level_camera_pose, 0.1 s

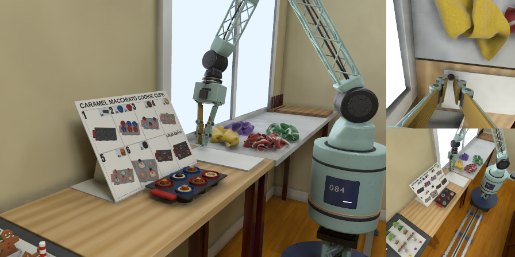R 47 351 1378, -14 96 -22, 84 0 -55, 18. Base. Camera 397, 0 21 98, 100 -2 0
R512588595486596478584500445018 B500500500

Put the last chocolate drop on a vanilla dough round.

R511588593492599487584500445008
